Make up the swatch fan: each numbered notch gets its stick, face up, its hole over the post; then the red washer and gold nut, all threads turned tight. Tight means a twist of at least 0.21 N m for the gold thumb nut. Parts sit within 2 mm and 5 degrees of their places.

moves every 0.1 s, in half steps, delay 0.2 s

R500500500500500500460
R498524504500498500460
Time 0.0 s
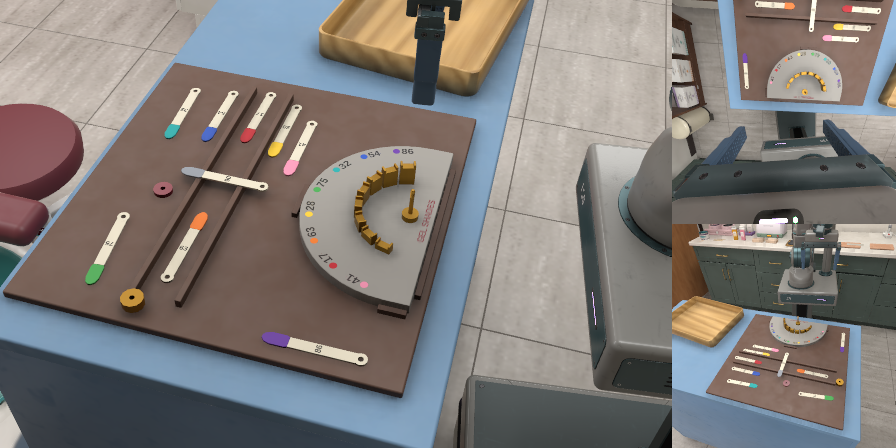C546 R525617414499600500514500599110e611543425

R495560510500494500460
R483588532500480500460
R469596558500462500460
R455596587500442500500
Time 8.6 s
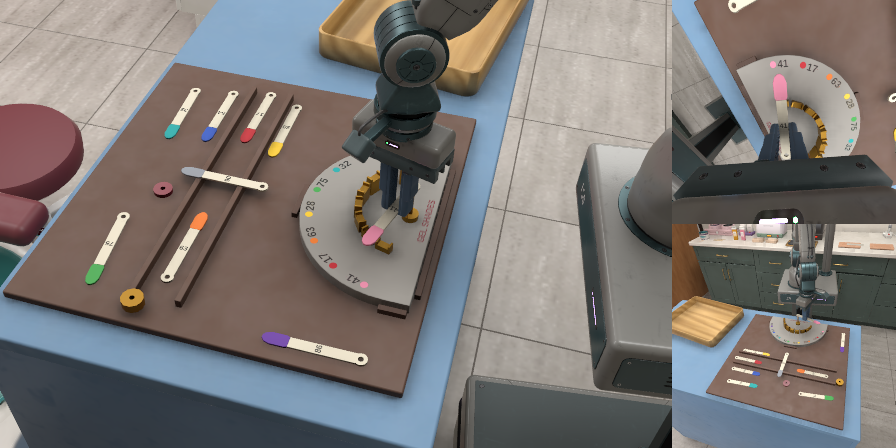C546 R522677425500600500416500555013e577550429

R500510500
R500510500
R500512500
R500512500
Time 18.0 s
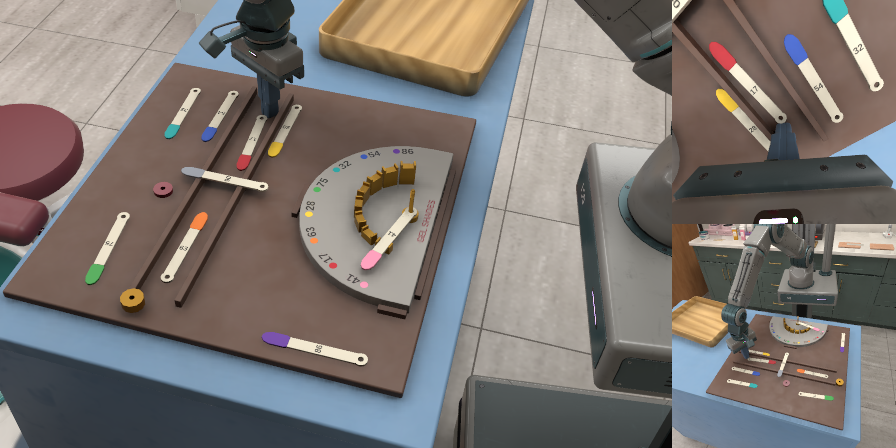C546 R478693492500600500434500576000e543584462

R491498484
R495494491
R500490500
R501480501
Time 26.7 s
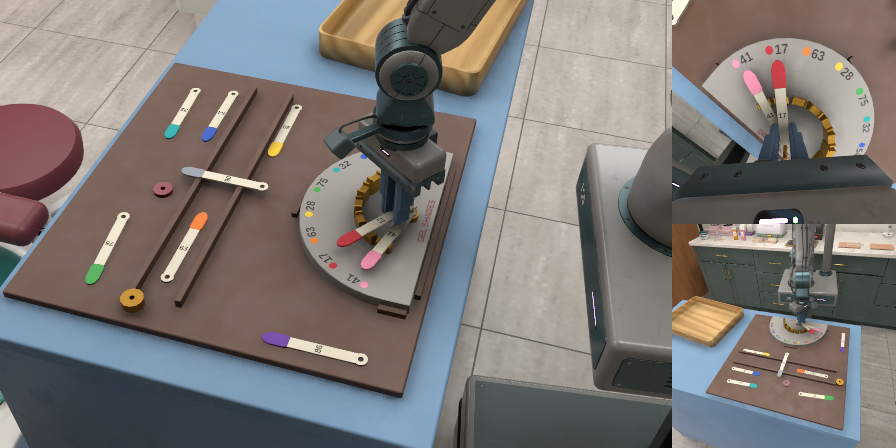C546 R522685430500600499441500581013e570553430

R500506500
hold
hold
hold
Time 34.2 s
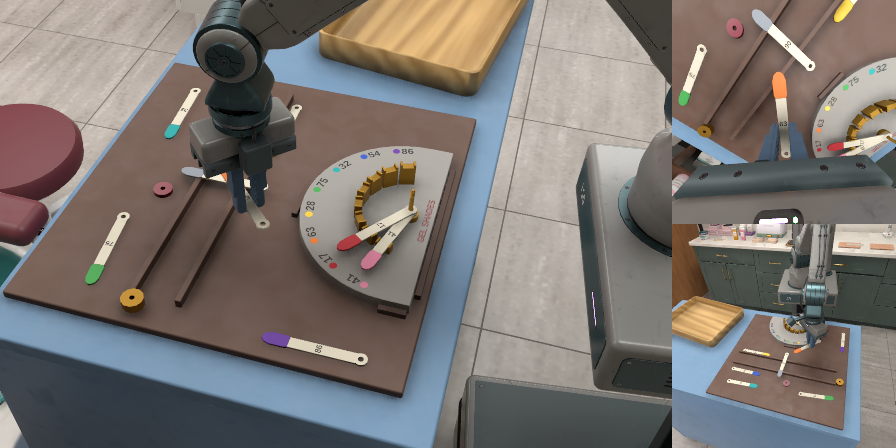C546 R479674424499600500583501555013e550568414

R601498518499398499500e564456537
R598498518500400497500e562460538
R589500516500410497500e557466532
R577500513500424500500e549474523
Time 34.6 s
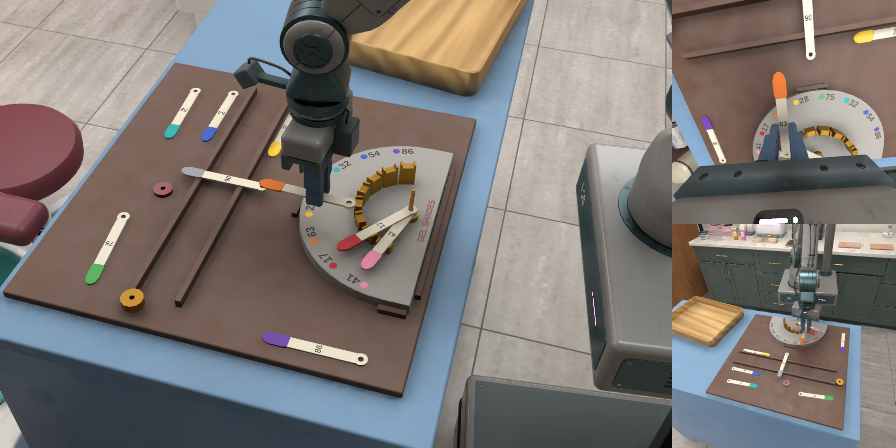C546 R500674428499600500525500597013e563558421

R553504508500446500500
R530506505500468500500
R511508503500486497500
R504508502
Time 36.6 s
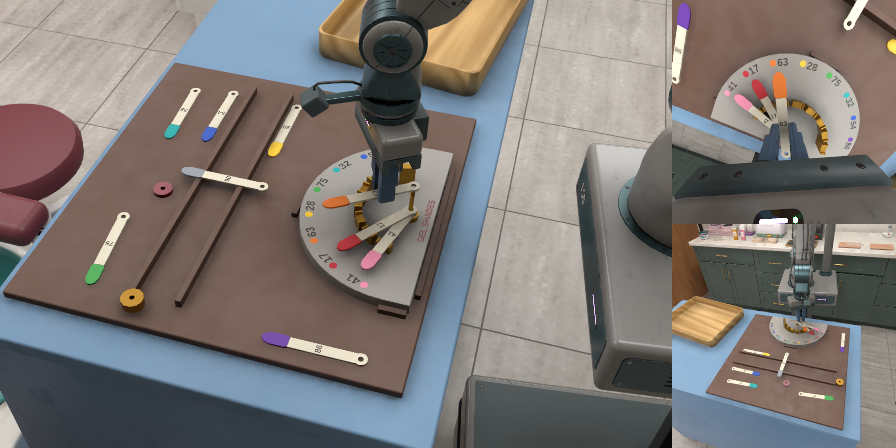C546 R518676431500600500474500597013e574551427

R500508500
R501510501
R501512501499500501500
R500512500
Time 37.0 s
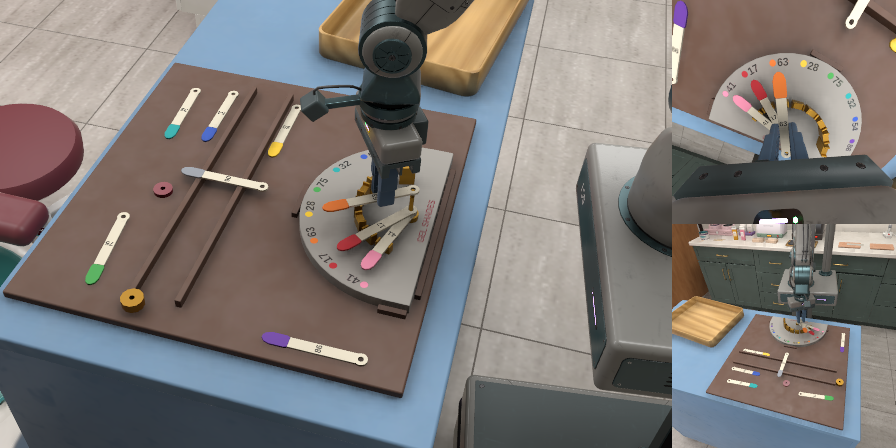C546 R518678431500600500474500597013e573552427

R500512500
R500512500
R500512500
R500510500
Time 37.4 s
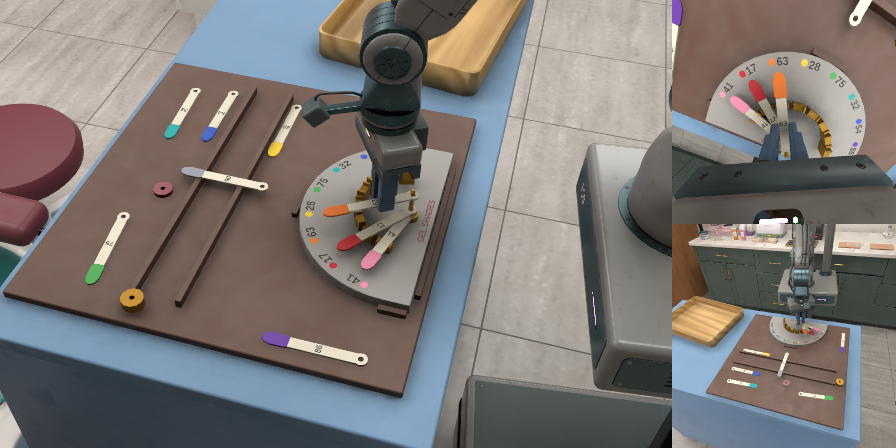C546 R518681432500600500474500597013e571553427

R500510500
R500512500
R500512500
R500510500
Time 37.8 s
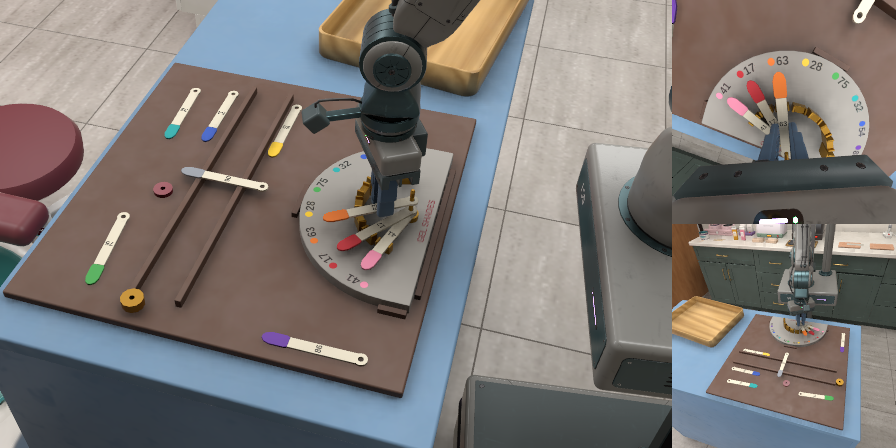C546 R518683432500600500474500597013e570553427

R500508500
R500506500
R500504500
R500504500
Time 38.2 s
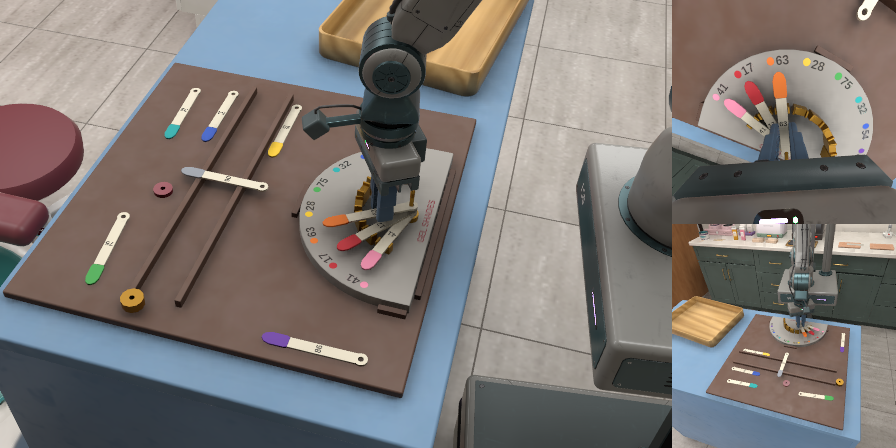C546 R518685432500600500474500597013e568554428

hold
hold
hold
R500500500500500500513
hold
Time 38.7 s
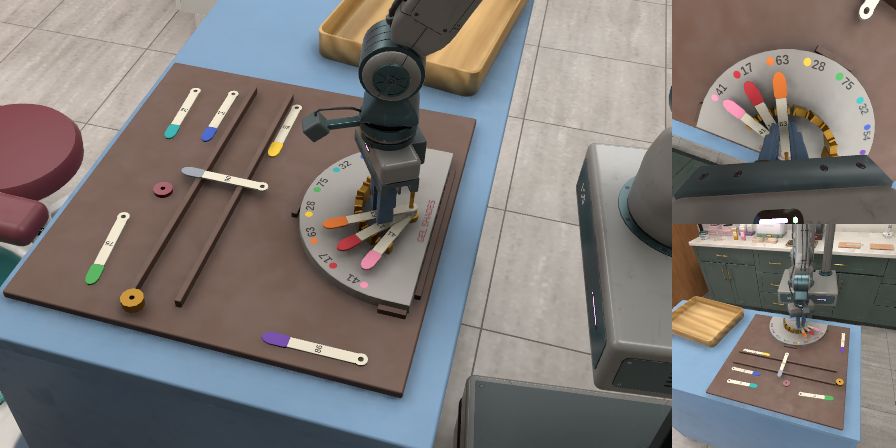C546 R518686431500600500474500597013e567555428

hold
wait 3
R500490500
R500476500500500500496
R500458500
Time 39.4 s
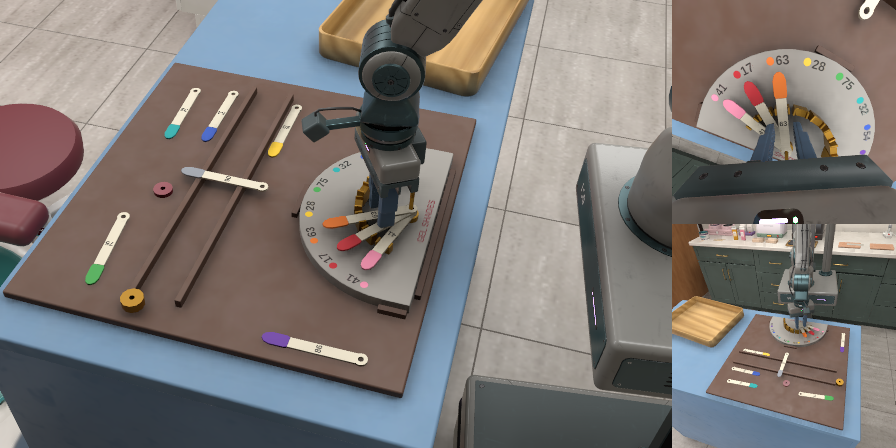C546 R518686431500600500474500597026e567555428

R498446504500498500500
R489456518500490500500
R479476539500480500500
R460494569500464500500
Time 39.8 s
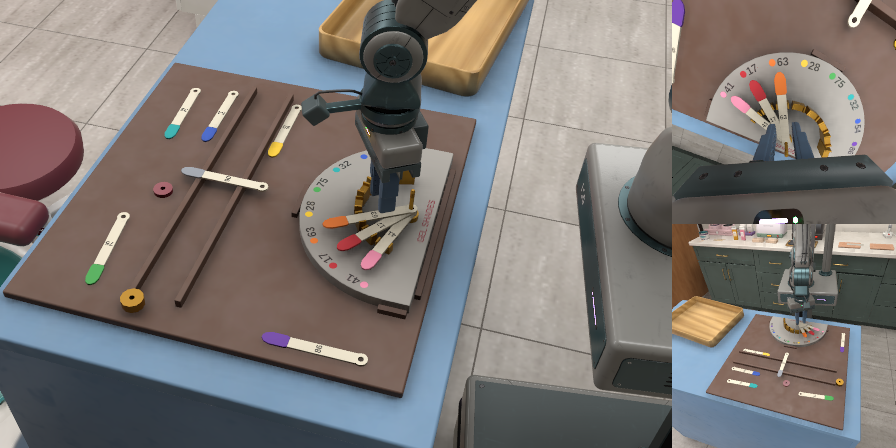C546 R518678432499600500473500596022e573552427

R447500596500450500500
R437502615500438500500
R433502622500434500500
R431500626500432500500
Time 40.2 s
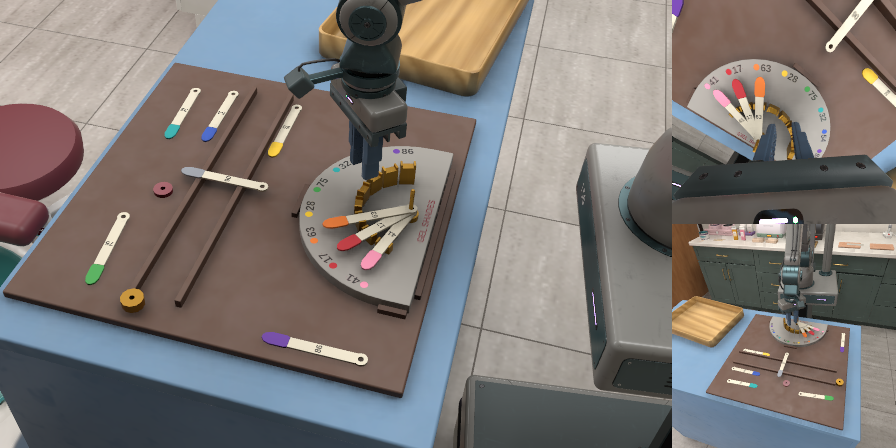C546 R511675444499600500451500587022e570553434

R431502626500434500500
R436508613500438500500
R445518597501446501500
R462538568500462503500
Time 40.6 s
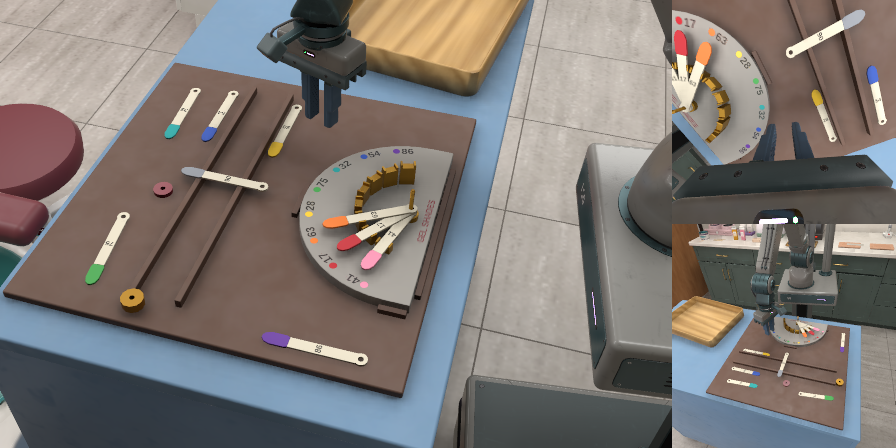C546 R496675470500600500417500555022e561562449

R479554539500478503500
R489550515501490501500
R496532504
hold
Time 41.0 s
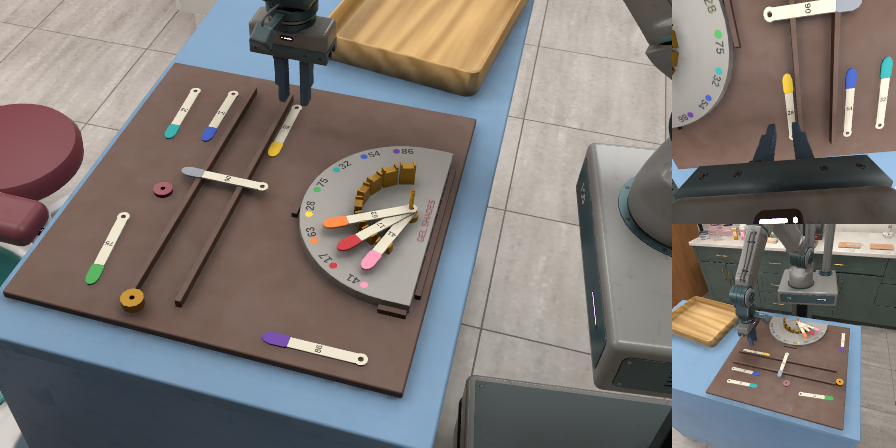C546 R488683486500600500404500528022e553573461

R501504499500500500500
hold
hold
hold
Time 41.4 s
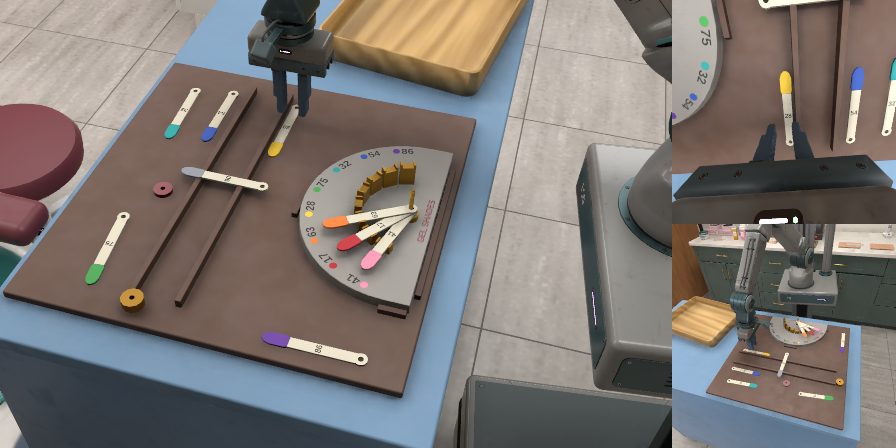C546 R487686486500600500404500528022e552574462

R501500501500504500523
R501502504500510500500
R503502506500526500500
R504504510500546500500
R508504514500570500500
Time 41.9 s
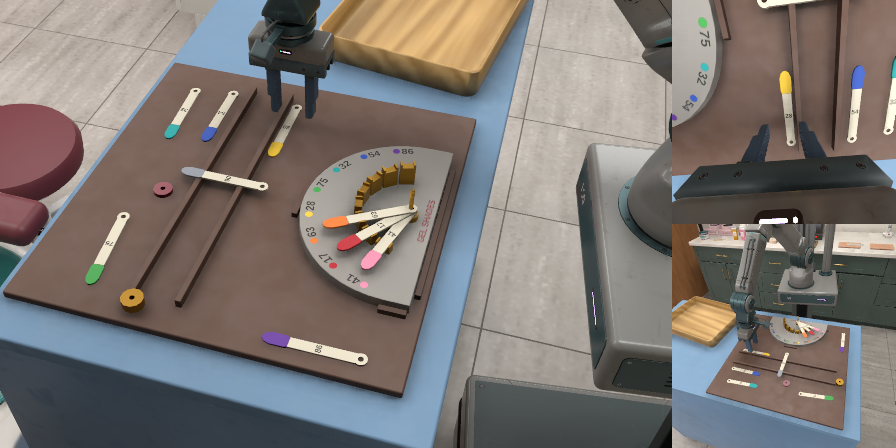C546 R488686486500600500405500531045e552574462

R508504517500586500500e487502477
R509504519501594499500
R509504519501594499500
R508504517500580500500
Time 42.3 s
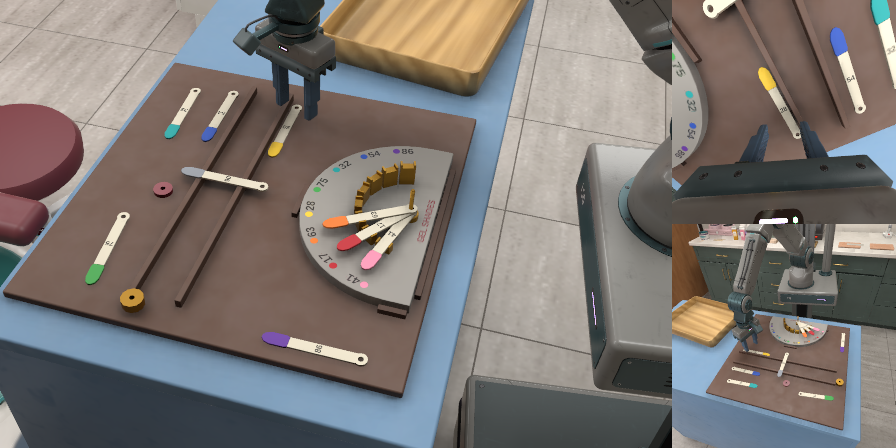C546 R489687489500600500428500569045e550574459

R507504513500560500500
R504502507500536500500
R501502504500518500500
R501506501
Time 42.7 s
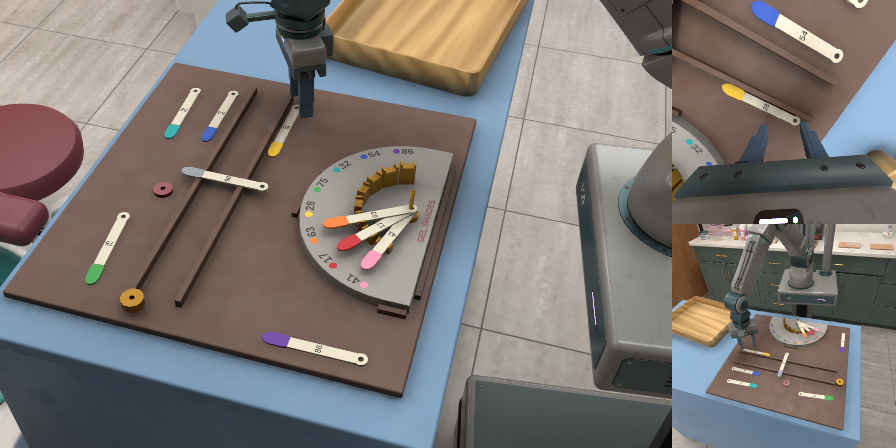C546 R490688492500600500477500597045e548575455

R500512500
R500516500
R500518500
R500516500
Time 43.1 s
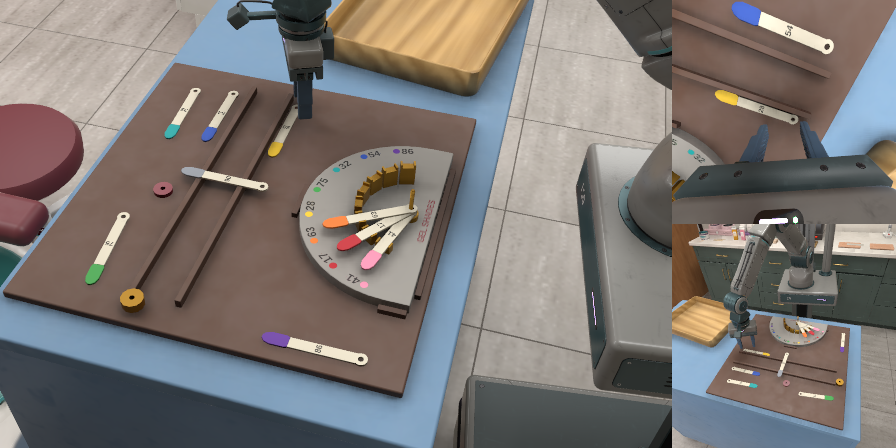C546 R491689493500600500485500599045e547576455

R500510497
R500504494500490500500
R503502492500480500500
R505500493500468500500
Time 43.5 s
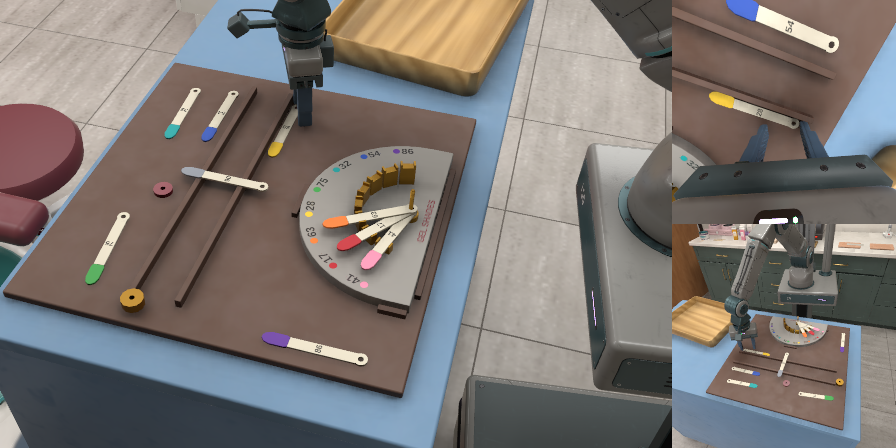C546 R490692493500600500485500599045e546577456

R507500493500458500500
R509500495500452500500
R509500495500450500500
R506498495500450500500
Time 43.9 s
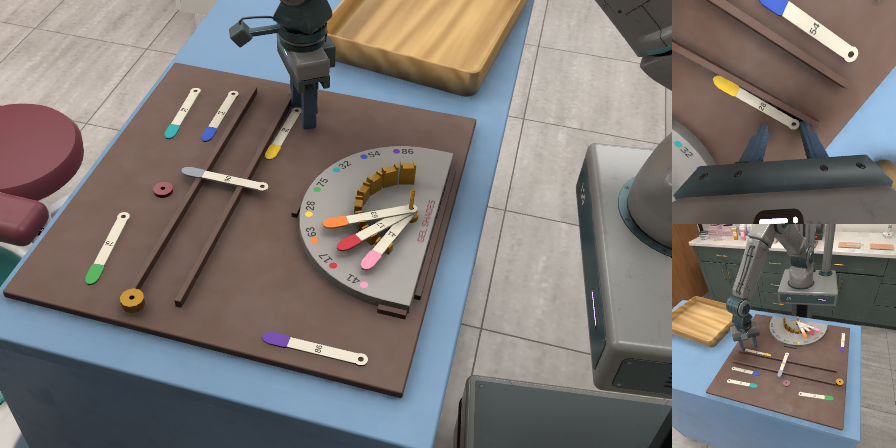C546 R492693491500600500460500592045e548576458

R506500495500454500500
R507500493500468500500
R507500490500482500500
R505500487500492500500
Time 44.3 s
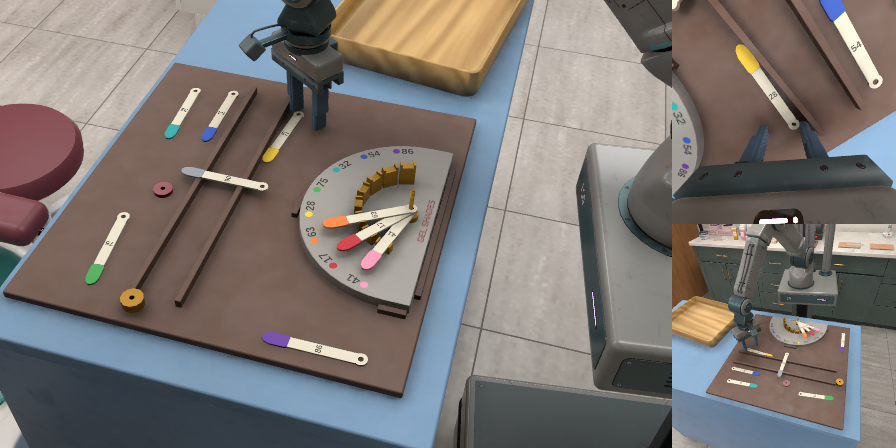C546 R493693490500600500434500575045e550575460

R505500487
R505500487
R503498489
R502494493
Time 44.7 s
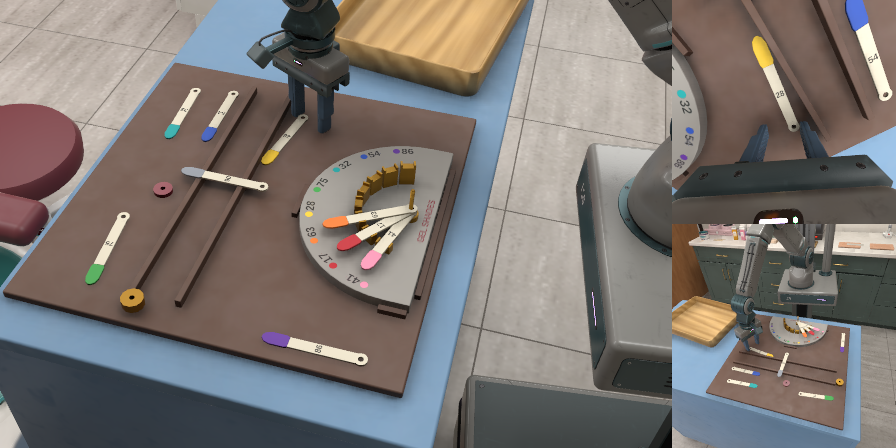C546 R494693488500600500428500569045e551574459

R500490500
R500480503
R499474501500498500477
R497480497500496500500
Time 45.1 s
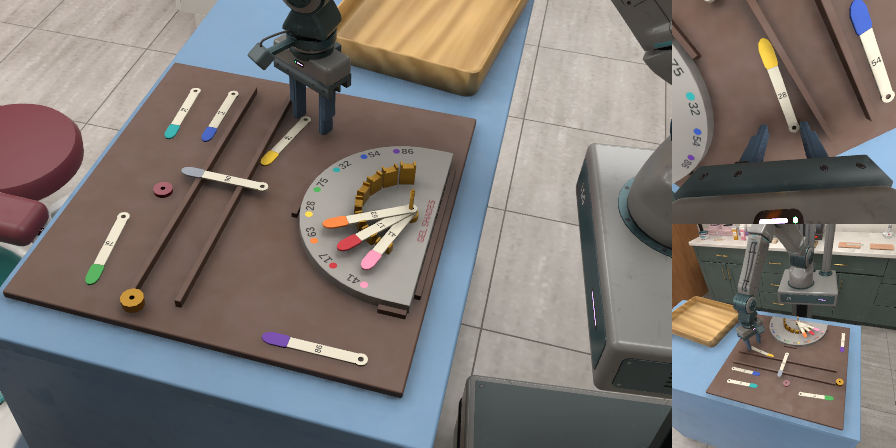C546 R494692486500600500428500570045e551573458

R494492497500494500500
R488496492500486500500
R481496488500476500500
R477496483500472500500
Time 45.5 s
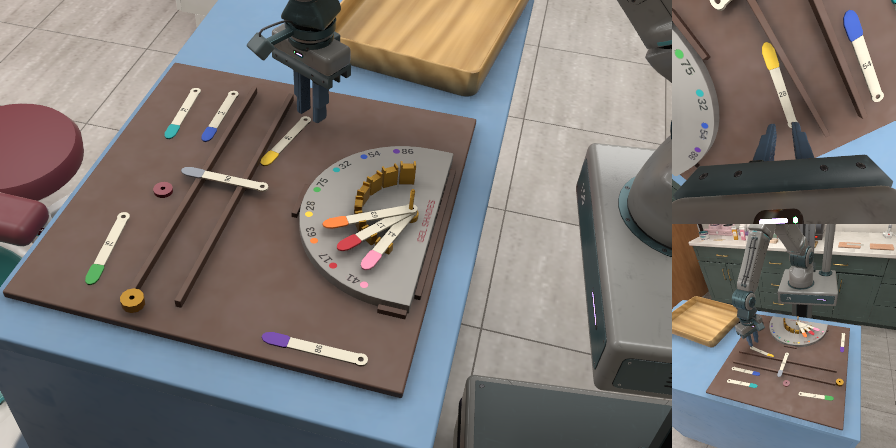C546 R494688486500600500426500568022e553572458

R478498485500472500500
R483498488499480501500
R492498494499488501500
R497500497
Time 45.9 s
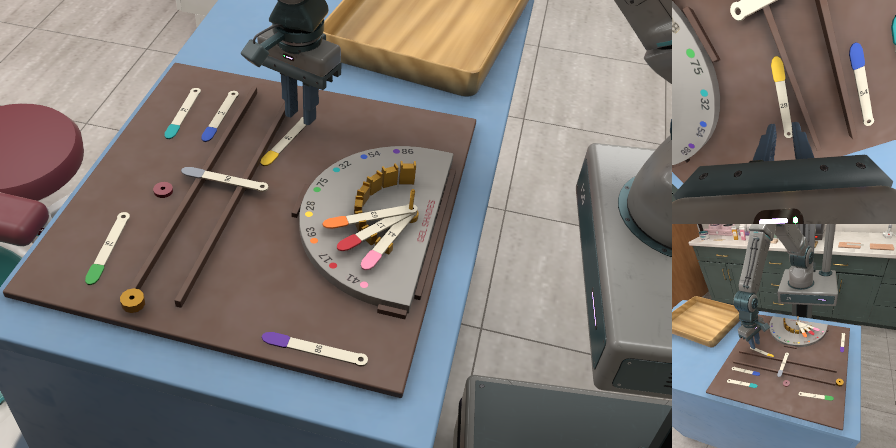C546 R490687483500600500415500553022e552573458

hold
hold
hold
hold
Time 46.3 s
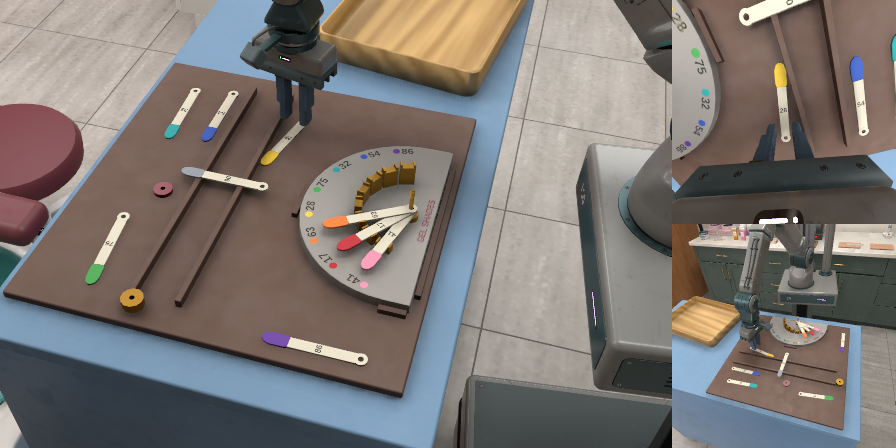C546 R488687482499600500413500549022e552573458

R500504500
R501510501
R501516501
R501520501501502499500
R501518501
R500516500
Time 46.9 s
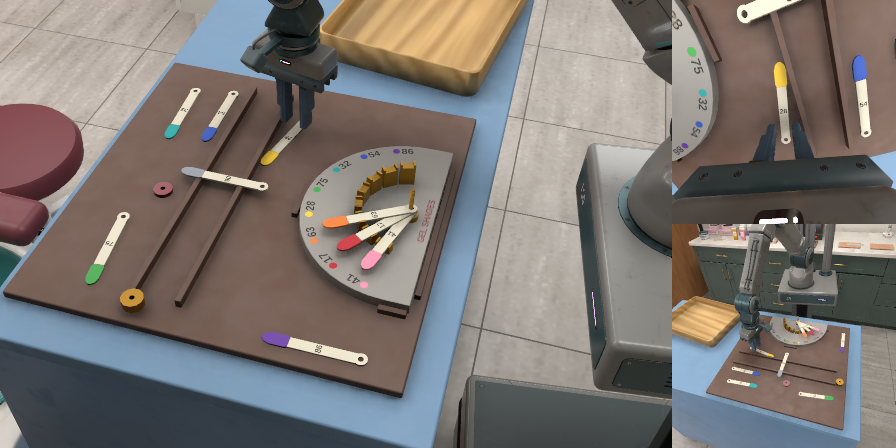C546 R489689483500600500413500549022e550574459

R500512500
R500508500
R500504500
hold
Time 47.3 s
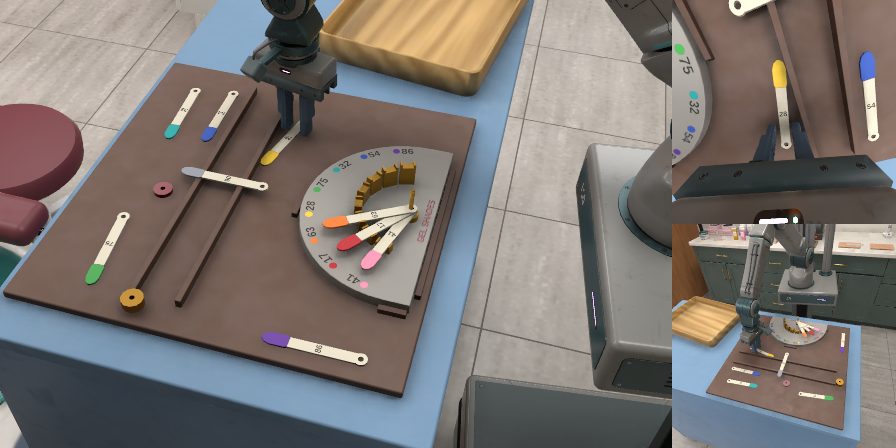C546 R489692483500600500413500550022e549576459

hold
hold
R500500500499500501478
hold
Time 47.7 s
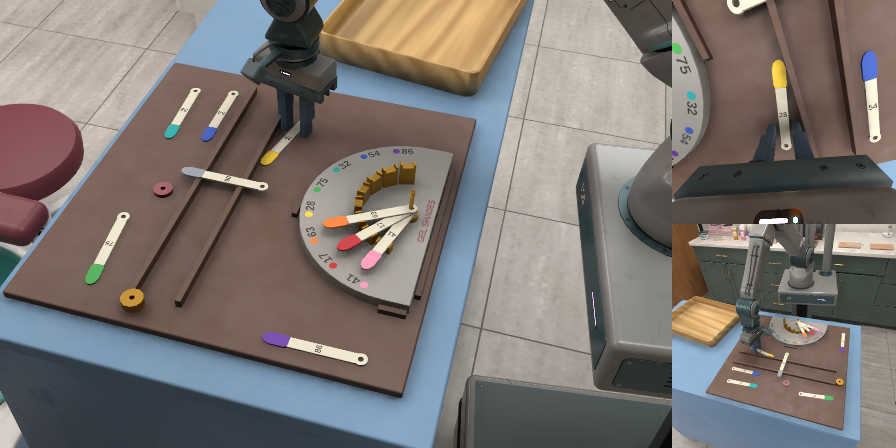C546 R489693483500600501413500550022e549576459

hold
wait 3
R500490500
R500476500
R500448500
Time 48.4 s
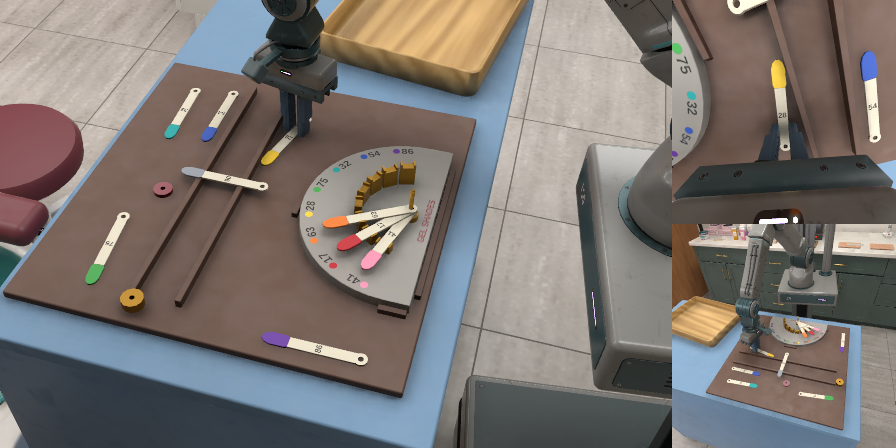C546 R489693483499600500413500550013e549576460

R501426499501502499500
R505420490501506499500
R512434478499514499500
R529460452499534499500
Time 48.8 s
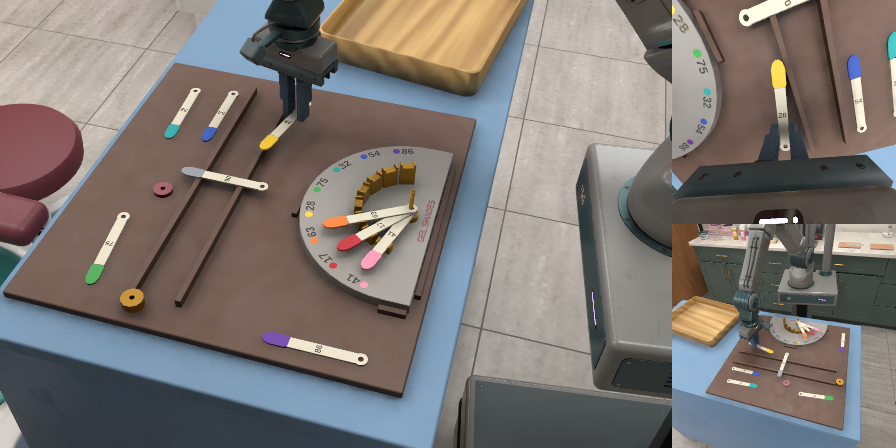C546 R489683483500600500413499550013e553571458

R545482425500552500500
R559494399501568499500
R568498385501578499500
R573498381500582500500
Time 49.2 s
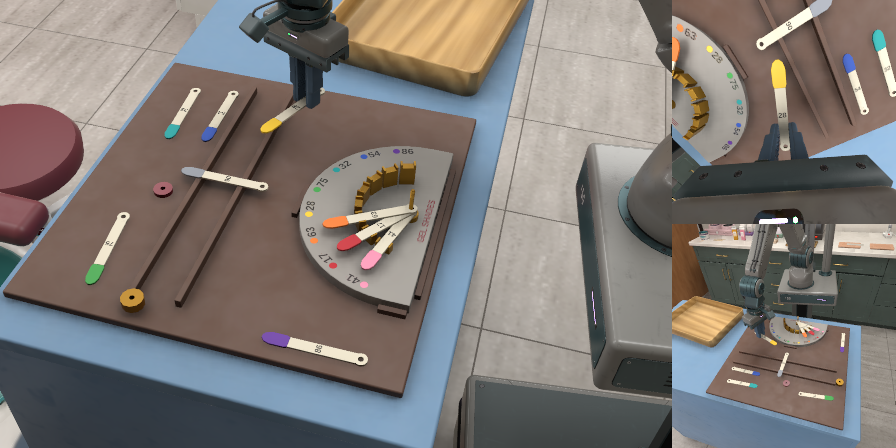C546 R494674474500600500427500568013e560563449

R571498383500582500500
R565498394499574499500
R556500407499564499500
R539504436500546500500
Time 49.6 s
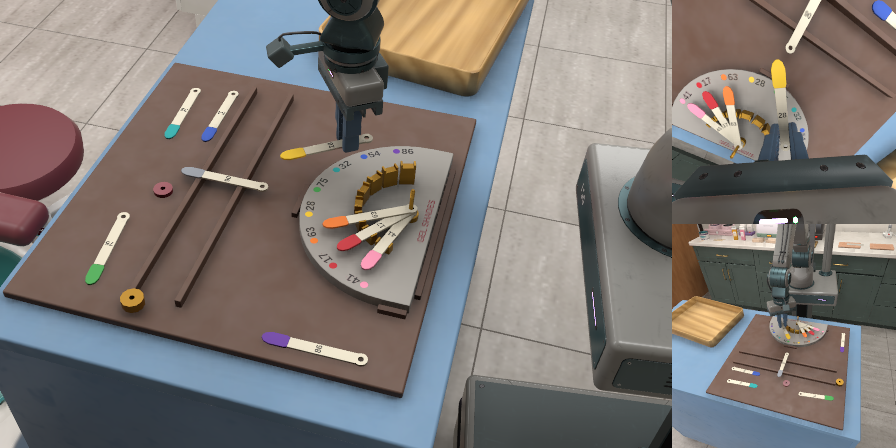C546 R509674450499600500475499597013e569554434

R523506463500526500500
R508508485499512499500
R502508496
hold
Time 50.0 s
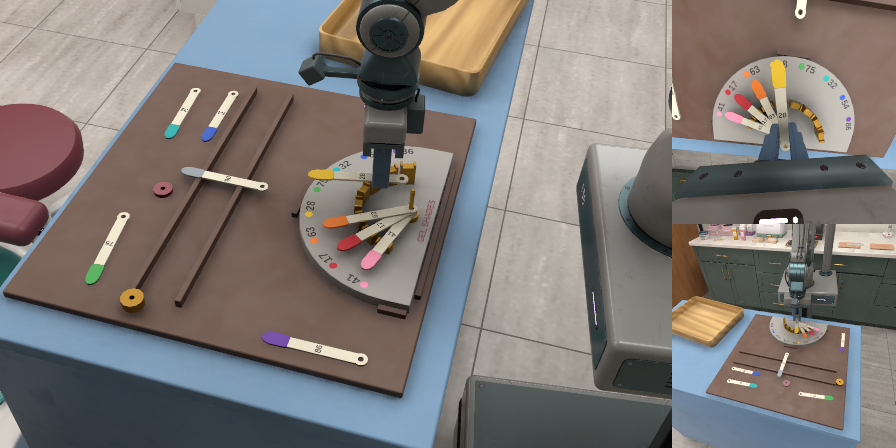C546 R518675435499600500509500600013e575551427

hold
R500500500
hold
hold
hold
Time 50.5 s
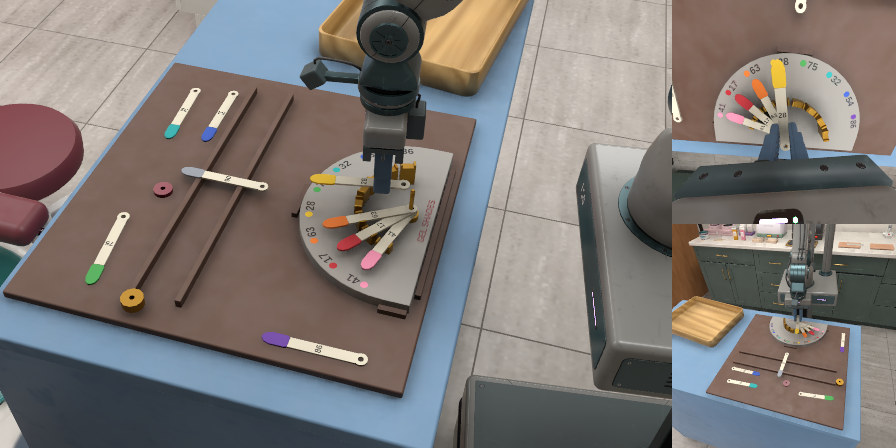C546 R518676435500600500511500599013e575551427

R503500500
R506502500
R508502500
R511502500
R511502500
R511502500
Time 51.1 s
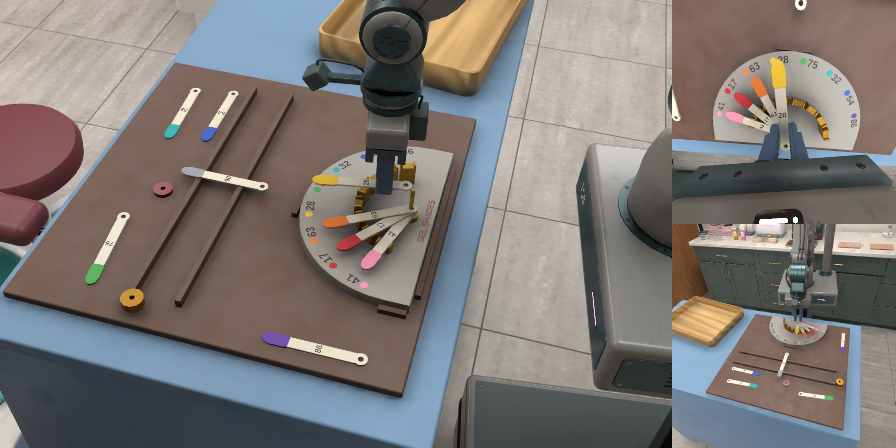C546 R519676435500600500510500599013e575551427

R508500500
R506500500
R503504500
R500506500
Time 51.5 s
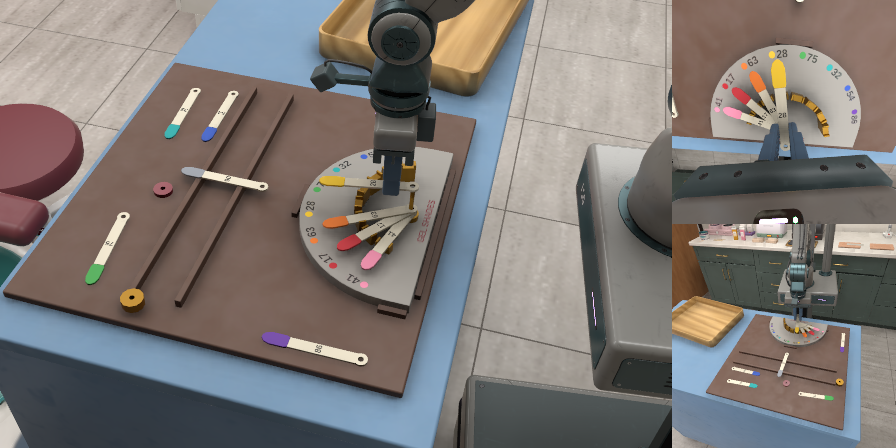C546 R521676435500600500510500599013e576551427

R500508500
R500508500
R500510500
R500510500
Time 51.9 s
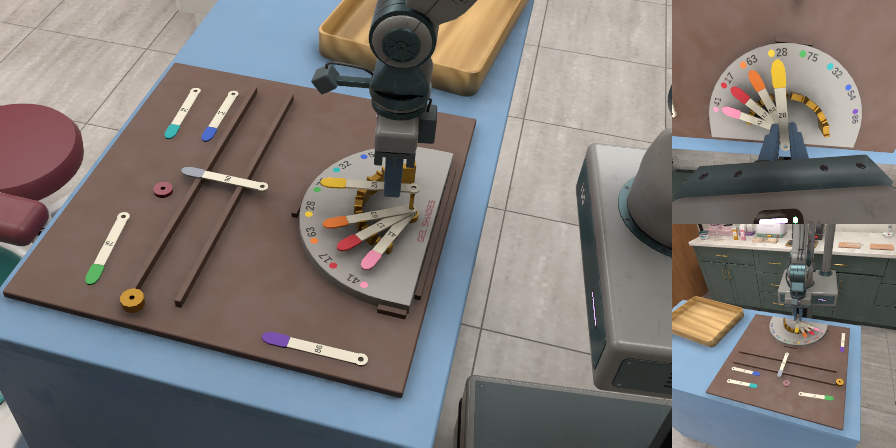C546 R521677435500600500510500599013e575551427

R500512500
R500512500
R500512500
R500512500
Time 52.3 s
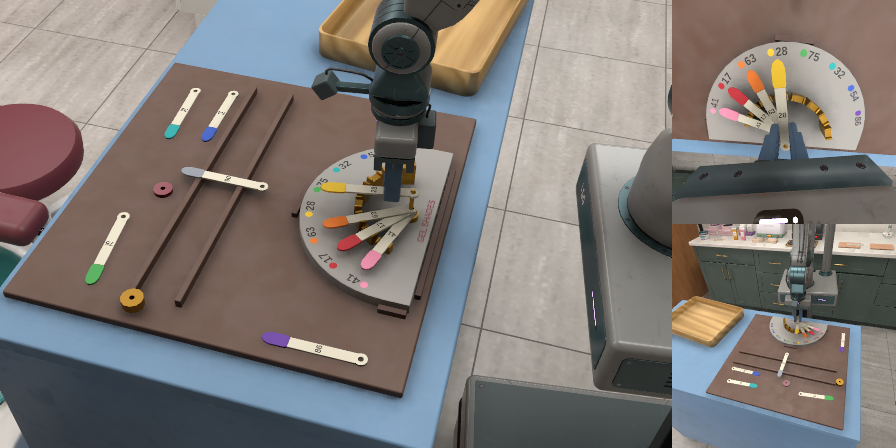C546 R521680435500600500511500599013e574552427

R500510500
R500510500
R500512500
R500512500
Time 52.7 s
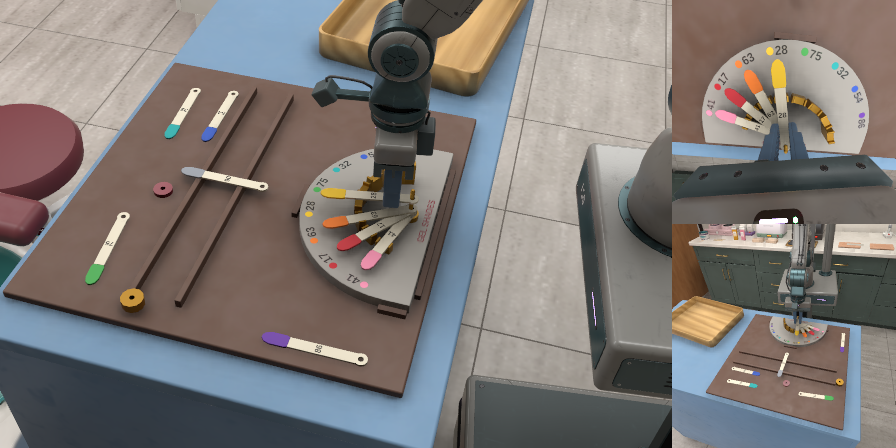C546 R521682435500600500510500599013e572553427

R500508500
R500506500
hold
R500504500
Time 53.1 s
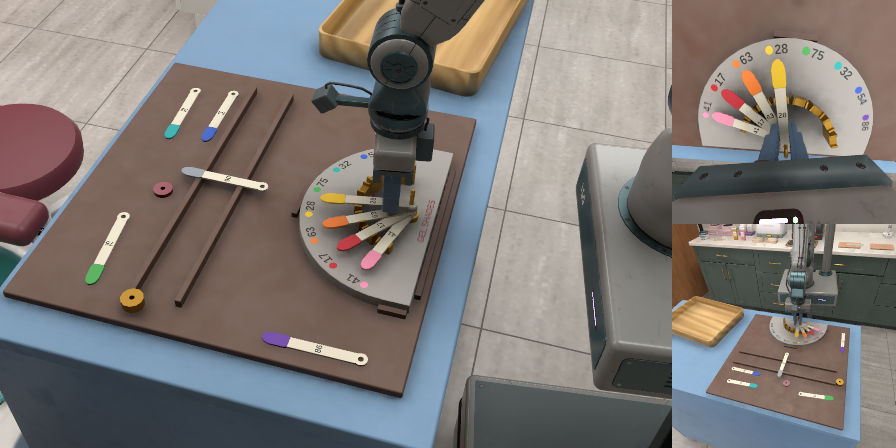C546 R521684435500600500510500599013e570554427

hold
hold
hold
R500498500500500500513
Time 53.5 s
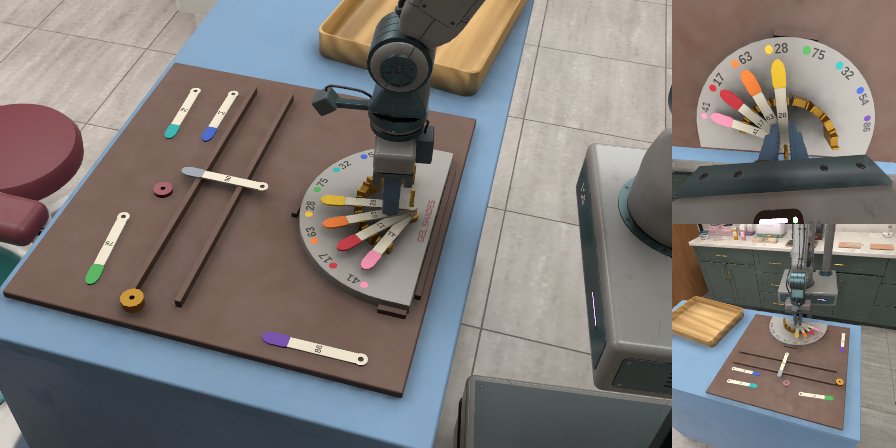C546 R521685435500600500510500599013e569554427

hold
R500500500
hold
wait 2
R500490500
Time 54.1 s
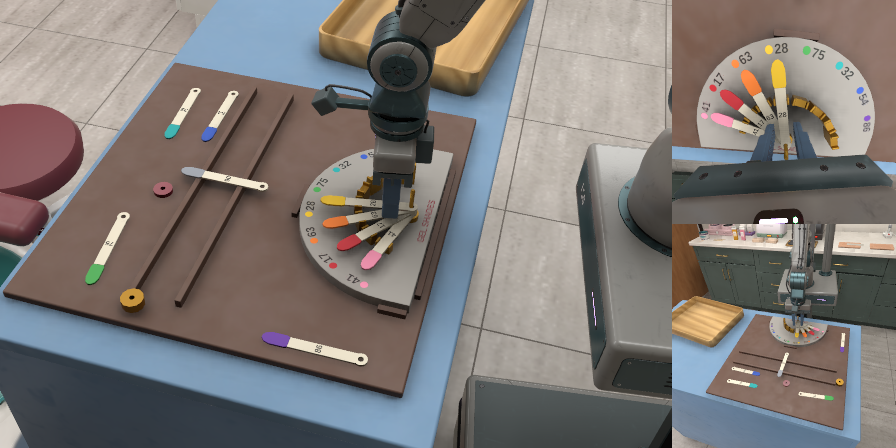C546 R521685435500600500510500599026e569554427

R500478500
R500460500
R497450500500498500500
R482460501501490499500
R460480498501480499500
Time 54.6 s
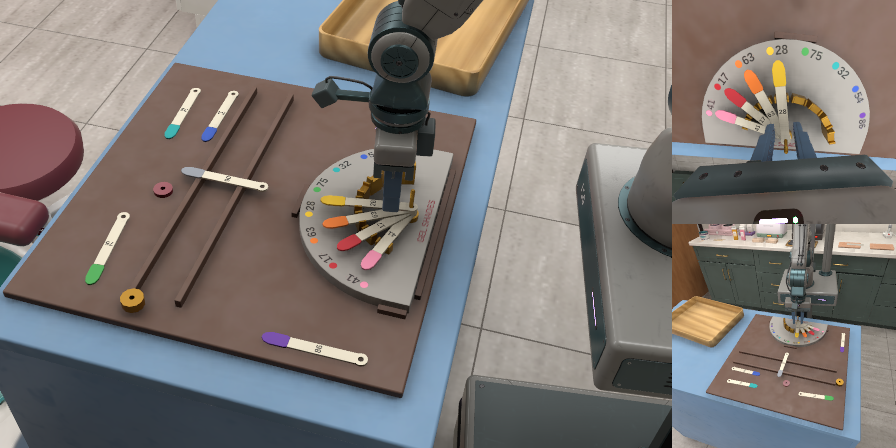C546 R521681435500600500511500599026e573552427

R425496496500464500500
R397500494500450500500
R376502495501440501500e419544501
R363502493501436501500
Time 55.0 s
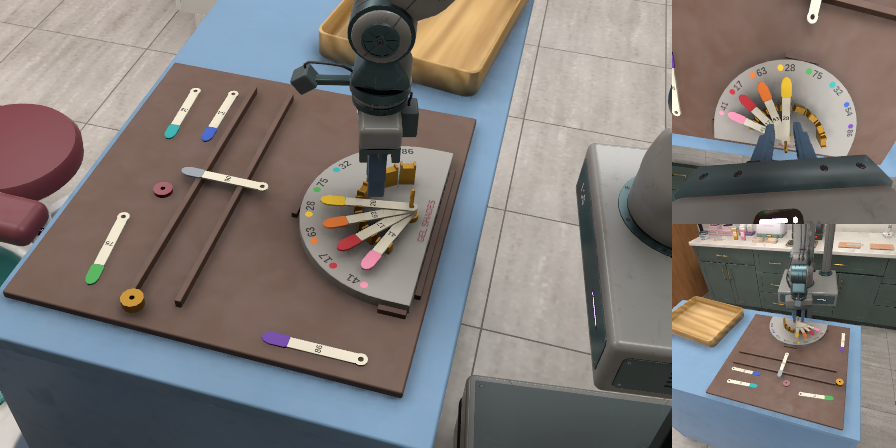C546 R513675434500600500496500600026e572553427

R359502491501434501500
R359502494501432501500
R359502494500432503500
R359502494500432503500
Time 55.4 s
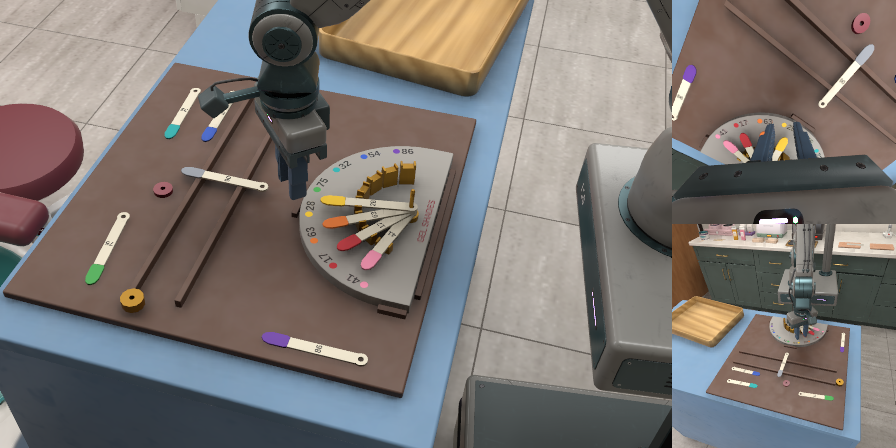C546 R486675433500600502453499588026e555563428

R359502494500432503500
R362502494500434503500
R374508494500440503500
R393518496500450503500
